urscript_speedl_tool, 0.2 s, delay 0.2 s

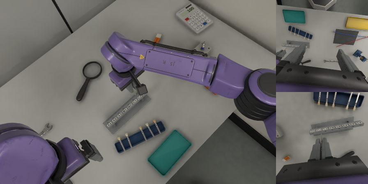R -90 637 306, 0 100 0, -73 0 -68, 7. L -179 459 30, 0 100 0, -79 0 -62, 94. Camera 770, -10 91 41, 99 11 0

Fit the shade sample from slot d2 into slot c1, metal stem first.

speedl(in_tool([0.002, 0.006, 0.004, 0.00, 0.00, 0.00]), a=5) # right
rq_move(243) # right
speedl(in_tool([0.000, 0.000, 0.000, 0.00, 0.00, 0.00]), a=5) # left
rq_move(0) # left
